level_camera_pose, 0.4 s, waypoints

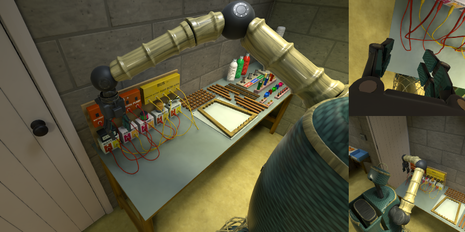R -226 507 534, 3 100 -3, 74 0 67, 60. Camera 762, 0 63 78, 100 -1 0
R444627384503600497574500567060

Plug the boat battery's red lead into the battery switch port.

R466625369501600499574500567060
